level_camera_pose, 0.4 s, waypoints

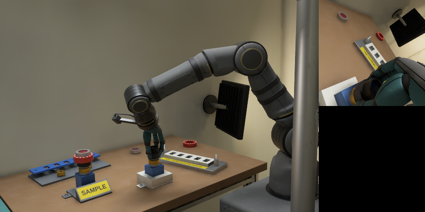R -31 334 1016, -1 100 0, 46 1 89, 33, tips 13 16 104, 18 61 105, 3 61 105. Base. Camera 428, -1 18 98, 100 4 0
R492584504499600500546501589033t500500500i500500500m500500500 B500500500

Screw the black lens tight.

R493584504500600500589500546031t500499500i500501500m500501500
